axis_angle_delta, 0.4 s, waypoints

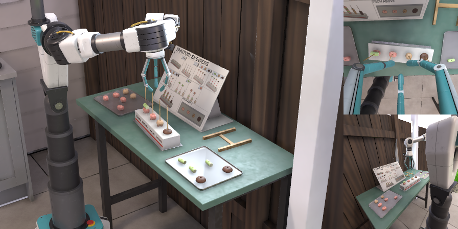R 412 -158 222, 0 0 -100, -37 -93 0, 34, tips 0 -23 199, 20 11 200, -20 12 200. Base. Camera -357 -2136 1156, 35 82 -45, 92 -40 -1

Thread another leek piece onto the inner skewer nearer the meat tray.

position: 0.0 -17.5 -1.4; rotation: -0.10 0.00 1.00 4.2; gripper: 3.4; thumb: 0.0 0.0 0.1; index: 0.0 0.0 0.0; middle: 0.0 0.0 0.0
base: 0.0 0.0 0.0
